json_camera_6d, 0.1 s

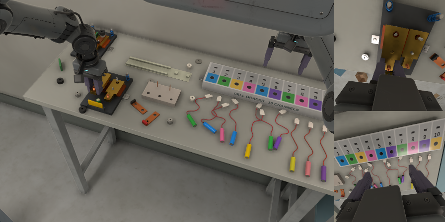R 359 -142 953, -2 64 77, 94 27 -20, 94. L -246 -78 1058, -2 63 78, 94 27 -20, 22. Base. Camera 819, 2 -64 -77
{"right": {"position": [0.359, -0.142, 0.953], "rotation": [0.331, -0.721, 0.608, 0.943, 0.268, -0.195], "gripper": 0.094}, "left": {"position": [-0.246, -0.078, 1.058], "rotation": [0.335, -0.728, 0.598, 0.942, 0.272, -0.195], "gripper": 0.022}, "base": [0.000, 0.000, 0.000]}

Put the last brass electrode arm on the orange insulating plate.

{"right": {"position": [0.359, -0.142, 0.953], "rotation": [0.331, -0.721, 0.609, 0.943, 0.268, -0.195], "gripper": 0.094}, "left": {"position": [-0.246, -0.070, 1.067], "rotation": [0.335, -0.730, 0.596, 0.942, 0.273, -0.196], "gripper": 0.014}, "base": [0.000, 0.000, 0.000]}
